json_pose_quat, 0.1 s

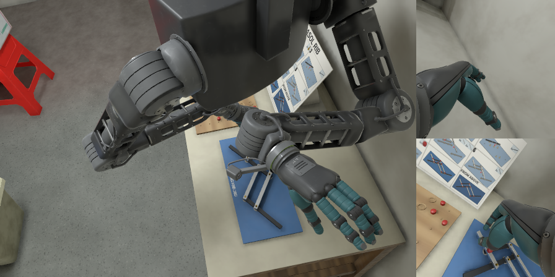R -47 56 86, 0 0 -100, 41 91 0, 11, tips 15 29 124, 15 66 126, 7 44 72, -10 41 65. L 446 -154 505, 84 0 -55, -55 0 -84, 96, tips 15 12 123, 21 -106 124, 4 -106 125, -13 -107 122. Base. Camera 507 -376 1048, -52 25 -82, 56 82 -11
{"right": {"position": [-0.047, 0.056, 0.086], "rotation": [0.001, -0.210, -0.978, -0.002], "gripper": 0.011, "thumb": [0.015, 0.029, 0.124], "index": [0.015, 0.066, 0.126], "middle": [0.007, 0.044, 0.072], "ring": [-0.010, 0.041, 0.065]}, "left": {"position": [0.446, -0.154, 0.505], "rotation": [0.335, -0.620, 0.624, -0.337], "gripper": 0.096, "thumb": [0.015, 0.012, 0.123], "index": [0.021, -0.106, 0.124], "middle": [0.004, -0.106, 0.125], "ring": [-0.013, -0.107, 0.122]}, "base": [0.000, 0.000, 0.000]}

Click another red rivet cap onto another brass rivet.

{"right": {"position": [-0.091, 0.081, 0.085], "rotation": [0.002, -0.141, -0.990, -0.002], "gripper": 0.013, "thumb": [0.015, 0.027, 0.125], "index": [0.015, 0.067, 0.125], "middle": [0.007, 0.044, 0.074], "ring": [-0.010, 0.041, 0.066]}}
